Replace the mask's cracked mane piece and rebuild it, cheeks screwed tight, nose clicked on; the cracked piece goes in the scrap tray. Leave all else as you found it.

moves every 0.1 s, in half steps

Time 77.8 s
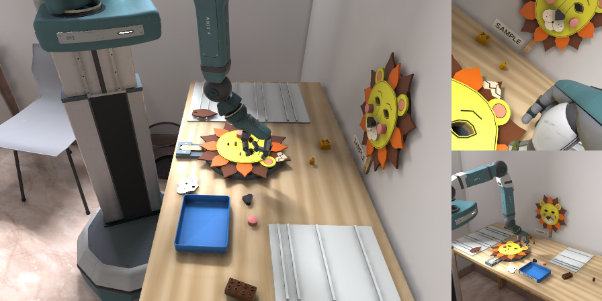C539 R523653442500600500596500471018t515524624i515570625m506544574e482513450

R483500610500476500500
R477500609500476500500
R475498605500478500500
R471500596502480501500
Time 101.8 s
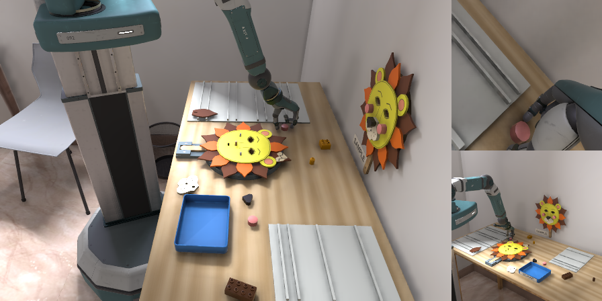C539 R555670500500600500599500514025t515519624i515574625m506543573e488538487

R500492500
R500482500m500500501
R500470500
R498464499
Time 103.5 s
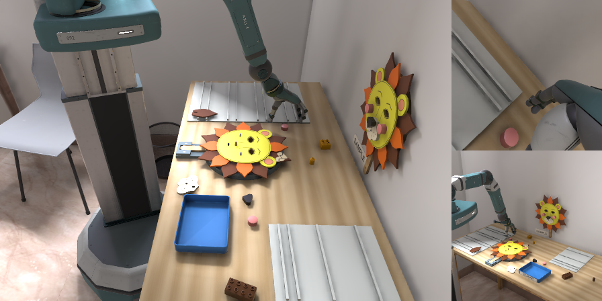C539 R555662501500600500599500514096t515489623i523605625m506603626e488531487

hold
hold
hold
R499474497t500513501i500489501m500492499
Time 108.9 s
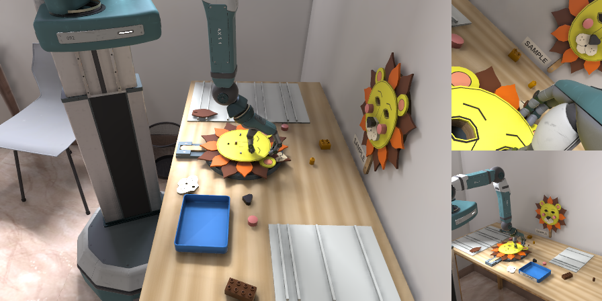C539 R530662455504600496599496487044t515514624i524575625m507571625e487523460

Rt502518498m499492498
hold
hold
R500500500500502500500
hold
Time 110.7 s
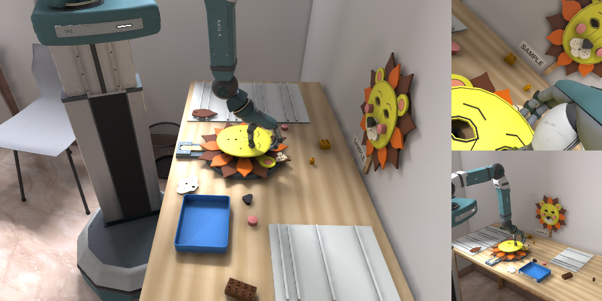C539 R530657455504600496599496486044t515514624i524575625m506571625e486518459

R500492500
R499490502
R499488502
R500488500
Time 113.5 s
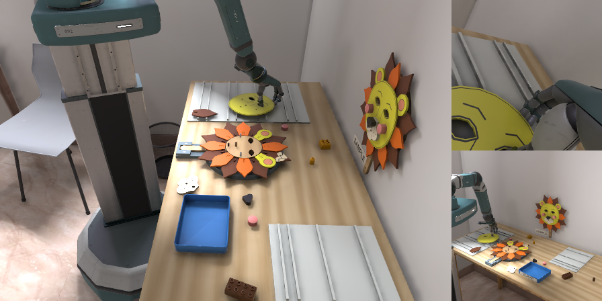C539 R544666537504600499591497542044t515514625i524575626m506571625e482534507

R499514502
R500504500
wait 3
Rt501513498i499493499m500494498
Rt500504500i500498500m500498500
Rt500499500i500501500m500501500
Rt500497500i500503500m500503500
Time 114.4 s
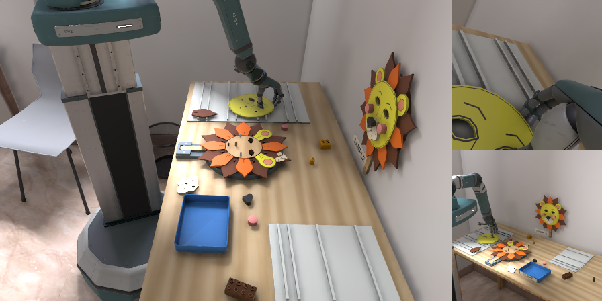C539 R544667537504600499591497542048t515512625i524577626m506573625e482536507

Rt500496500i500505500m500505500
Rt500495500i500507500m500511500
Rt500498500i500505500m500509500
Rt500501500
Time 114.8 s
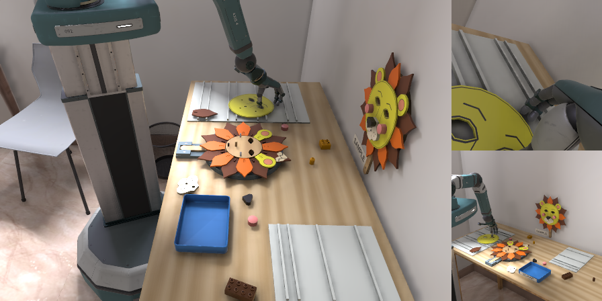C539 R544667537504600499591497542059t515508625i524583626m506583625e482536507

R500498500m500501500
R500488500t500502500i499500500
R498478499
R500466500
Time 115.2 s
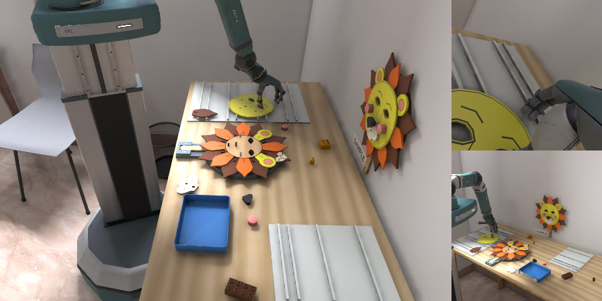C539 R543664537504600499591497542058t515510625i524583626m506583625e482534507

R500462500
R500472500
hold
hold
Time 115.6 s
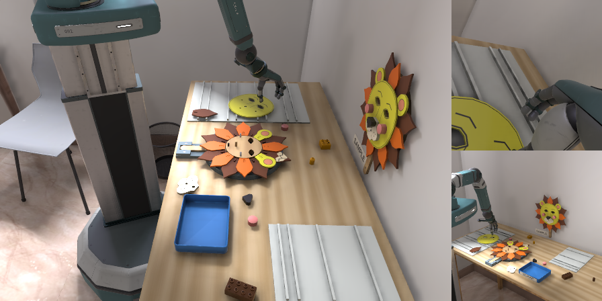C539 R544660537504600499591497542058t515510625i523583626m506583625e482528507

hold
R500474500501502503500
R500448500501504505500
R500432500501504505500
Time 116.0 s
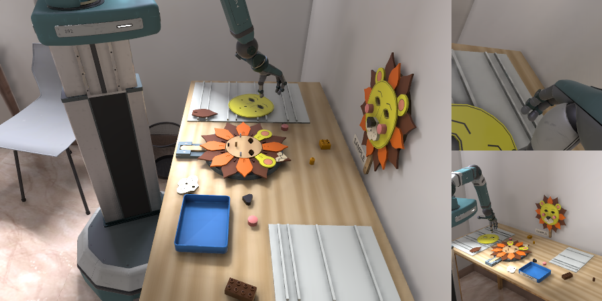C539 R544653537502600499592499540058t515510625i523583626m506583625e482523507

R498438499501504505500
R500460500
hold
hold
hold
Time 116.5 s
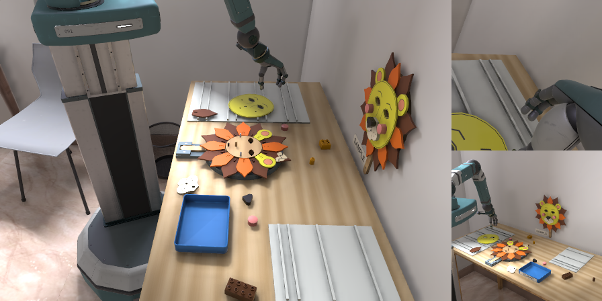C539 R543646537500600500592500538058t515510625i523583626m506583625e481515507

B501500496
B503500483
B506500465
R500500496 B509500448
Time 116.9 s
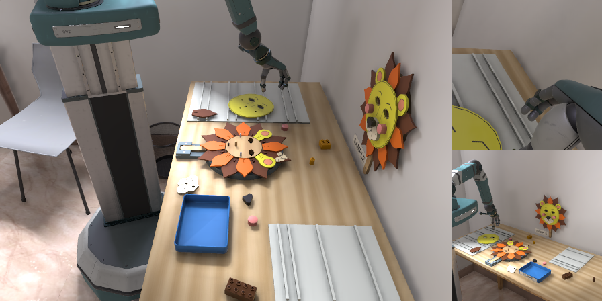C539 R546646529500600500594500534058t515510625i523583626m506583625e482515502

R501500494 B511499438
B512499433
B511499435
B510499442
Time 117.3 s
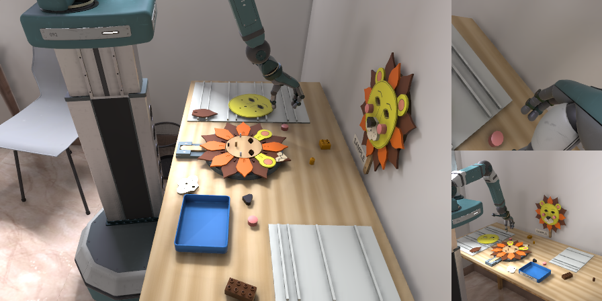C539 R552646496500600500599500516058t515510625i523583626m506583625e484516481

B508500455
R499498502 B505500471
R499498502 B503500489
R500498504 B507500498
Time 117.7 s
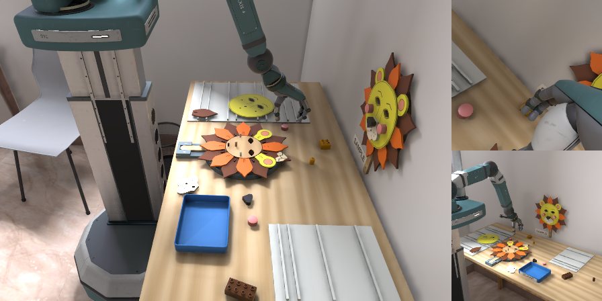C539 R553646479500600500600500507058t515510625i523583626m506583625e484515471

R501500503 B516500501
B527500501
B537500501
B546500501
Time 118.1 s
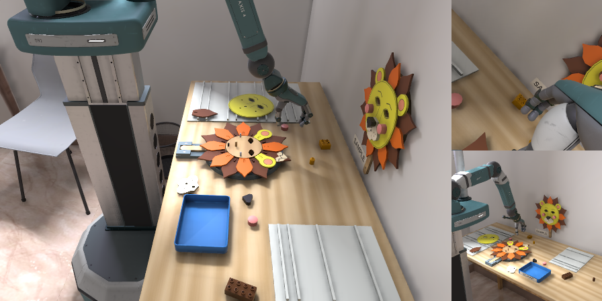C539 R553646469500600500600500507058t515510625i523583626m506583625e484515461

B554500501
B561500501
B565500501
B569500501
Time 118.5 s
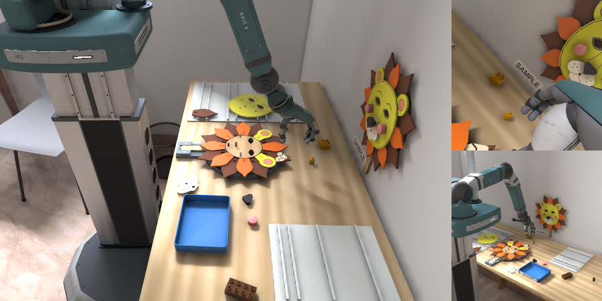C539 R553646445500600500600500507058t515510625i523583626m506583625e484515437

B571500500
B571500500
B570500500
B567500500
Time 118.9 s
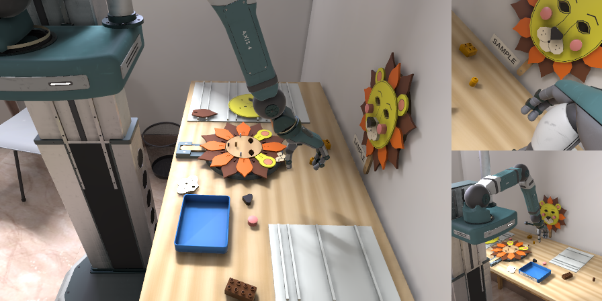C539 R553646416500600500600500507058t515510625i523583626m506583625e484515408

B561500500
B555500500
B548500500
B539500500
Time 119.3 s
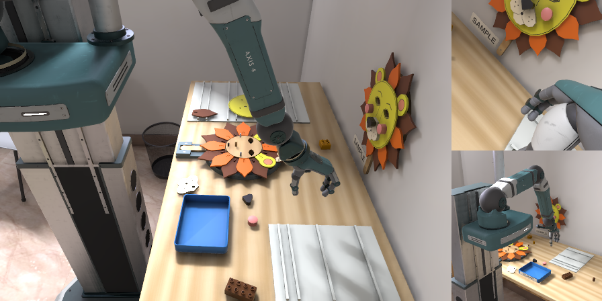C539 R553646392500600500600500507058t515510625i523583626m506583625e485515384

B530500500
B519500500
hold
B502500503
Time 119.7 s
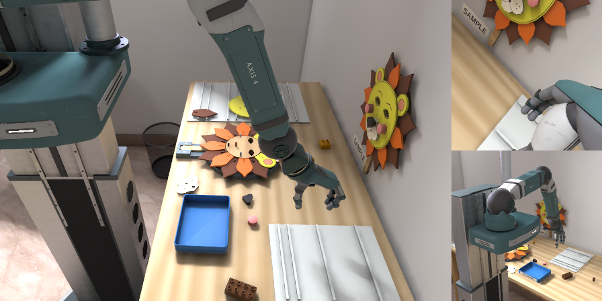C539 R554646384500600500600500507058t515510625i523583626m506583625e485515375

B501500508
B503500516
B504500523
B505500531
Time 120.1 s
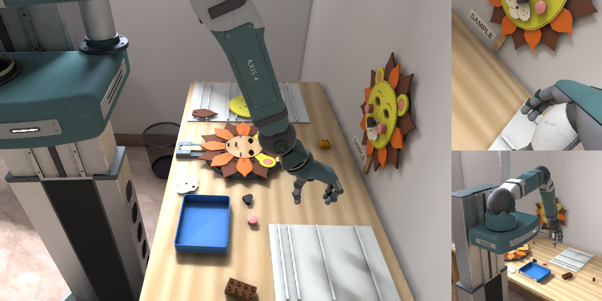C539 R554646388500600500599500510058t515510625i523583626m506583625e485515378

R499500502 B506500538
R499500502 B508500545
R499500502 B509500551
B510501558
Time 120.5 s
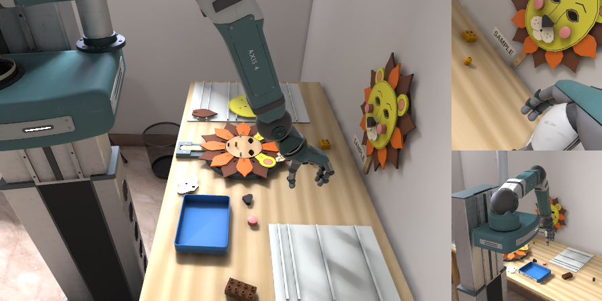C539 R552646405500600500597500523058t515510625i523583626m506583625e485516385

B511501563
B512501567
B512501571
B513501575
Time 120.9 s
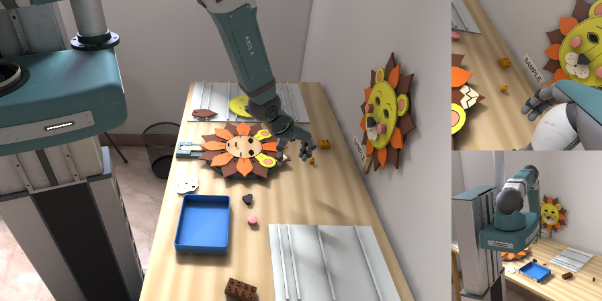C539 R546646429500600500591500542058t515510625i523583626m506583625e484516397

R499498502 B514501579
B515501582
B515501586
B515501588
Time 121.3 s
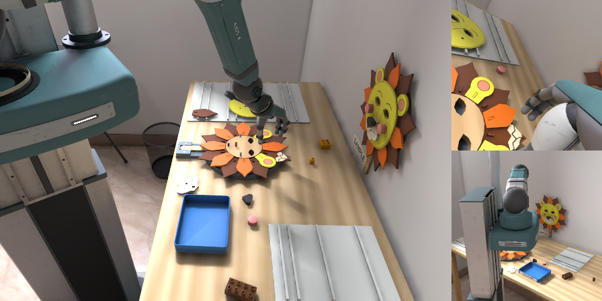C539 R532646456500600500579500562058t515510625i523583626m506583625e480515410

R497500501 B515501589
B515501589
R500500500 B515501588
B515502588
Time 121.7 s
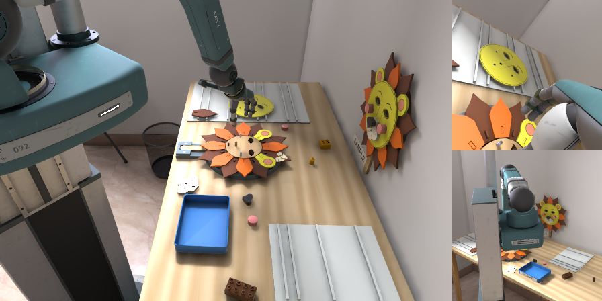C539 R510646481500600500560500580058t515510625i523583626m506583625e471515423

B515502587
B515501585
B514501582
B514501579
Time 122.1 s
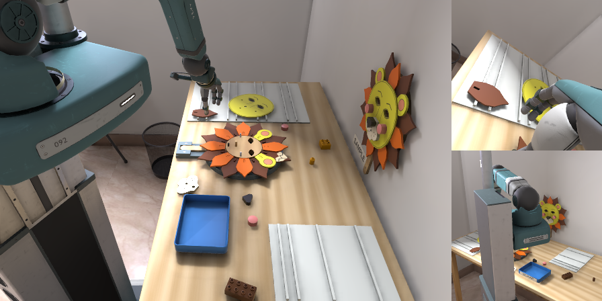C539 R484646498500600500539500592058t515510625i523583626m506583625e461515433

B513501575
B513501571
B511501566
B511501561
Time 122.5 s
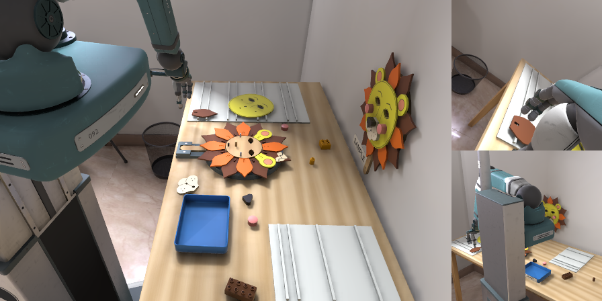C539 R459646508500600500519500598058t515510625i523583626m506583625e450515439

B510501556
R501500498 B509501549
B507501543
B506501536
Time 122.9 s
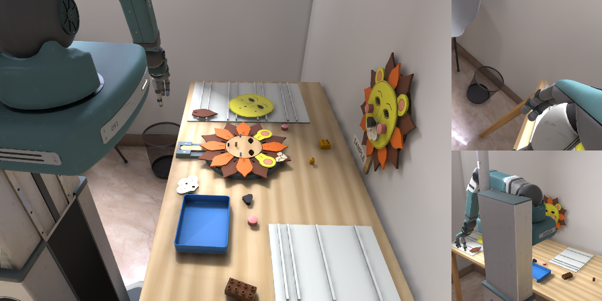C539 R441646512500600500505500600058t515510625i523583626m506583625e442515442

B505501530
B504501522
B502501515
R503498499 B501501508
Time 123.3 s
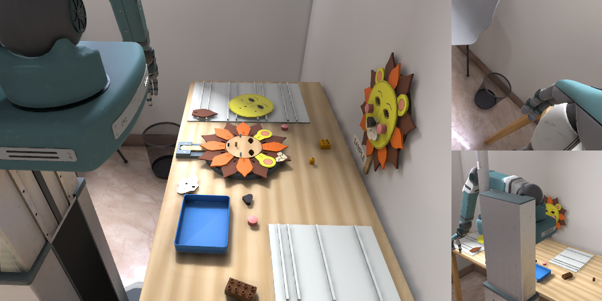C539 R432646512500600500498500600058t515510625i523583626m506583625e438515443

hold
hold
B500500500
Ri500501500m500499500
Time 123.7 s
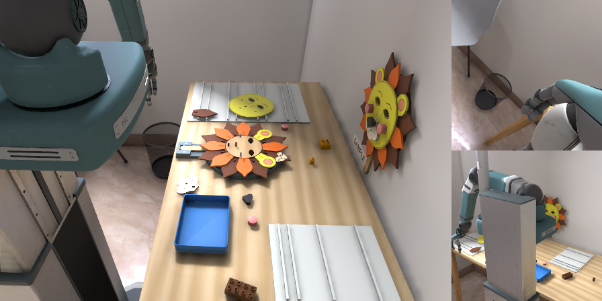C539 R432646512500600500497500600058t515510625i523583626m506583625e437515443

Rt500494501i498507501m499486494
Rt500486500i495515500m499467477
Rt500481499i494519499m500464458
Rt500483497i494515497m499477458
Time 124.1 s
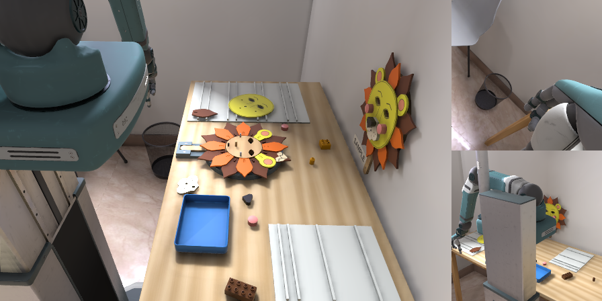C539 R432646512500600500497500600061t515498625i520597626m505551602e437515443

Rt500490498i498508498m500494475
Ri498503499m501498492
Rm501500496
hold
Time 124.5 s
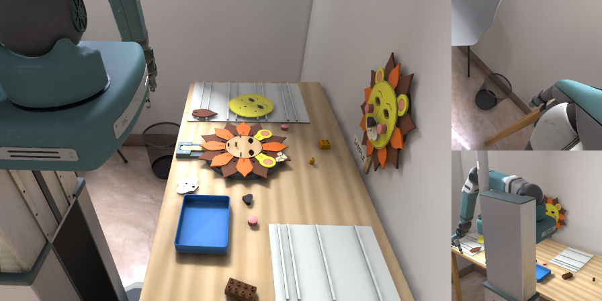C539 R432646512500600500497500600072t515488623i516606624m506543577e437515443

Rt500501500i499497501m500500497
R516500496500504500500t500512502i499483500
R543502493500508500500t500514501i500486501
R570502487500512500500t500514499i500488498
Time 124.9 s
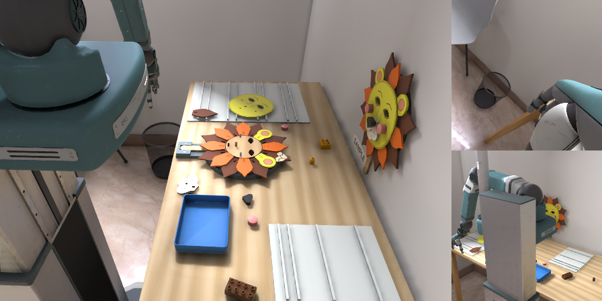C539 R436646512500600500500500600055t515497625i515592625m506543574e440515443

R589504482500516500500t500511493i500493493
R600504474500520500500t500508491i500494492
R606506468500520500500t500503494i500496492
R608506465500520500500t500503494
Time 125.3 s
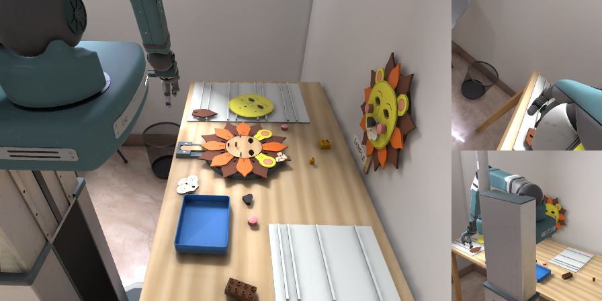C539 R455647507500600500513500599039t515509617i515583617m506543574e450514442

R610506461500522500500t500509498i501492499m500500499
R607504457500522500500t500502499i500499500m501500500
R604504451498522499500t500499499i500501499m500500501
R602504446498520499500m500500501
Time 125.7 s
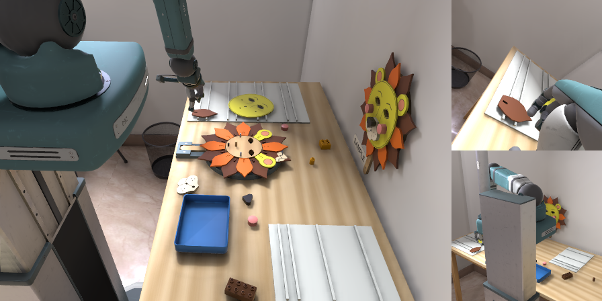C539 R476648499500600500528500596034t515513615i515581615m507543574e463513440

R602506443498522499500
R599506439500522500500
R597506435501522498500
R592504431501522498500
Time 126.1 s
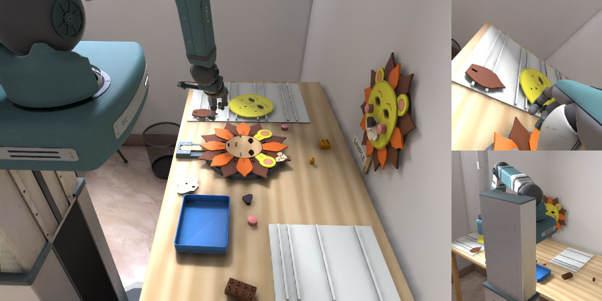C539 R496650487500600499543501590037t515511614i515582614m506543575e476513435

R590504427500522500500
R587506425500522500500
R582506420500522500500
R581506415500524500500
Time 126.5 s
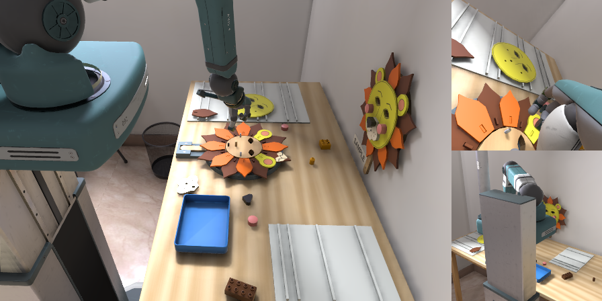C539 R513651472500600500557500582037t515511614i515582614m506543575e487513428

R577504413500524500500
R572506410498524499500
R567506407498524499500
R554516418498520499500
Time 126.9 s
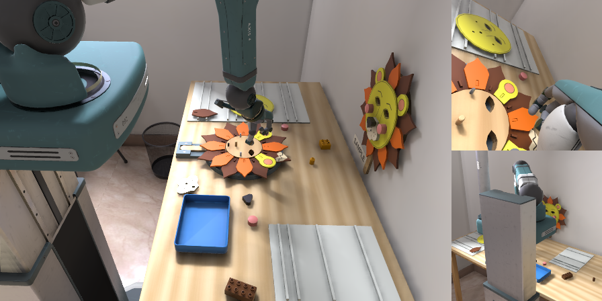C539 R528652454500600500570501571037t515511614i515582614m506543575e498513419

R539530435498516499500
R526542459
R511546481500504500500
R503534495
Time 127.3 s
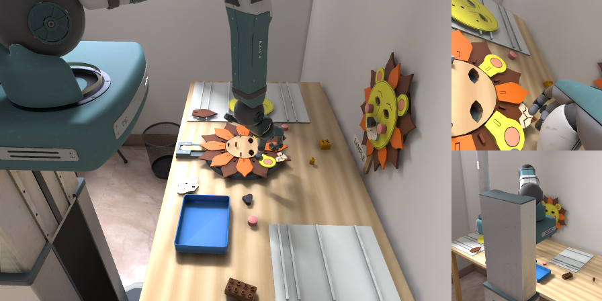C539 R533660445500600499575501566037t515511614i515582614m506543575e504520414

R501516498
hold
hold
R500502500
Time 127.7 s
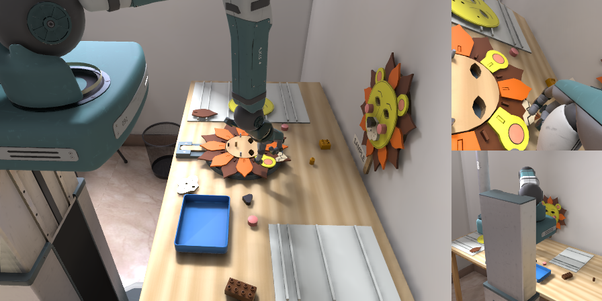C539 R534662445500600499576501565037t515511614i515582614m506543575e504522414

R498510499
R498518499
R498520499
R500516500
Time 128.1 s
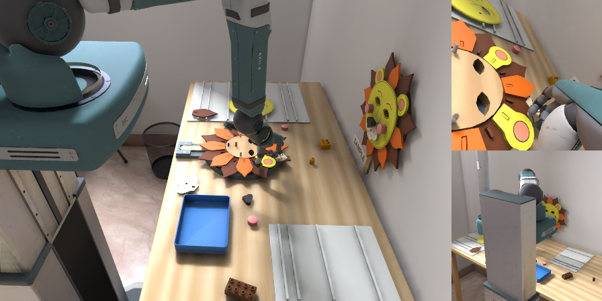C539 R533665445500600499576501566037t515511614i515582614m506543575e504525415

R500512500
R500510500
hold
hold
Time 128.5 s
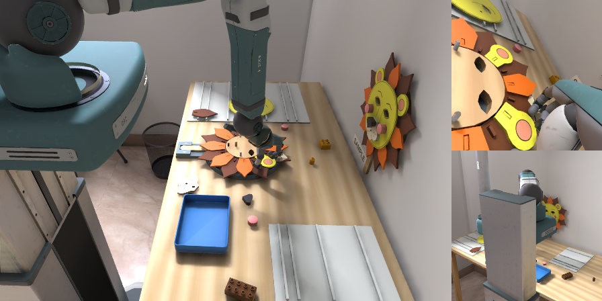C539 R533666445500600499576501566037t515510613i515582614m506543575e504526415

R500508500t500505495i500495494
R500510500t501506494
R500508500i501496495
Rt501503497i501496498
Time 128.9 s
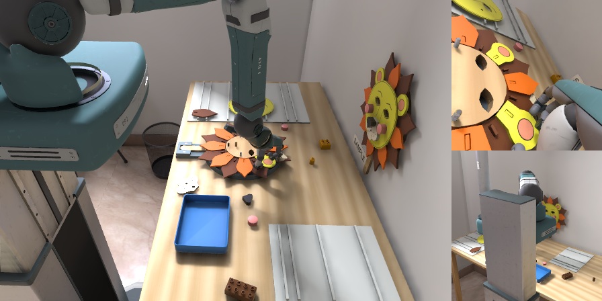C539 R533667445500600499576501566030t516516607i516578608m506543575e504527415

R498500499t500501500i500499500
Rt500503500i500498500m500500498
Ri500498500m500500497
Rt500505499i501495499m500500497
Rm500500497
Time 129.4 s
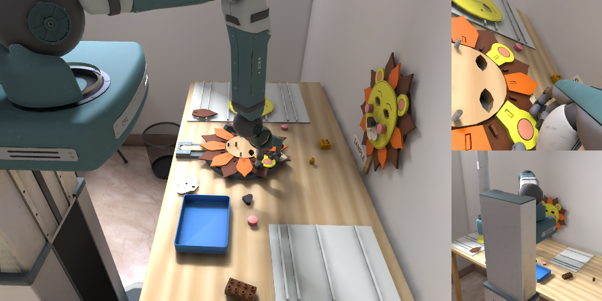C539 R533667445500600499576500566028t516517607i516577608m506544572e504527415

R501500498m500500497
R500498500
R500496500t500505499i500494499m500500498
R500494500
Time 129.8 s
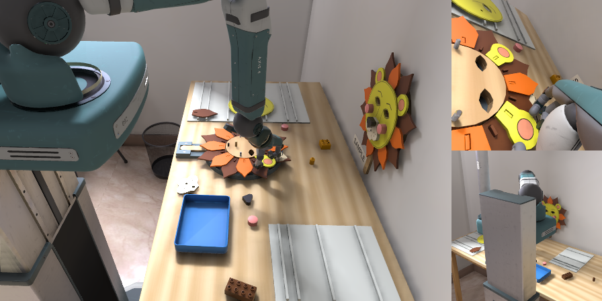C539 R533667445500600499576501566028t516517607i516577608m506544569e504527415

R500492500t500507498i501493498m500500498
R500490500
R500488500t500508498i501491497m500501498
R500486500
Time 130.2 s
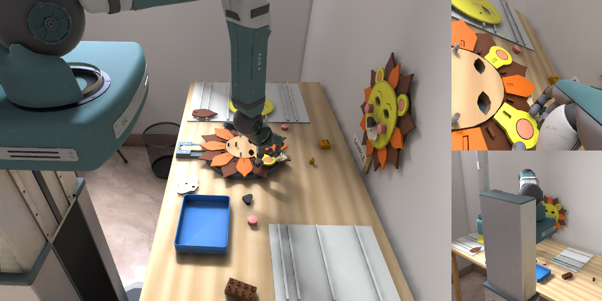C539 R533665445500600499575501566028t516517607i516577608m506544567e504525415

R500484500t500509498i501490497m500501498
R501480498
R501478498i502489497m500500497
R500486500
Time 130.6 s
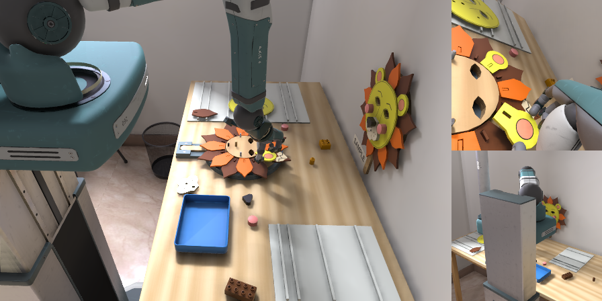C539 R533661444500600499576501566029t516517607i516577608m506545564e504521414

hold
hold
hold
R502476497
R503456490500502500500
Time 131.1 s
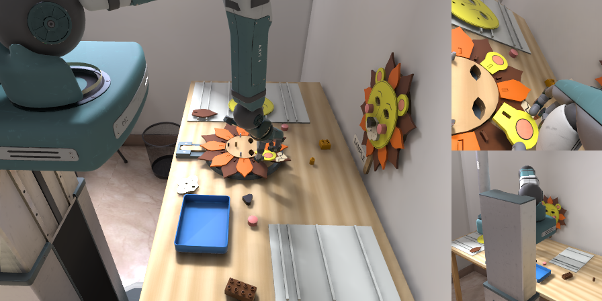C539 R533659444500600499576501566028t516517607i516577608m506545563e504519414

R513458466502512501500
R521474438505522503500
R529488417507530504500
R528496410507532504500
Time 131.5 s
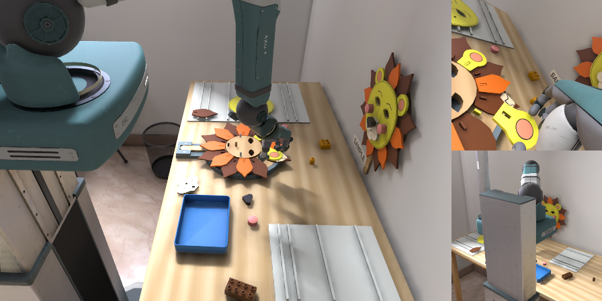C539 R537653434498600503584500555028t516517607i516577608m506545563e508513408

R523500407507532504500
R520502405507534504500
R517514406508534502500
R513532413506530501500
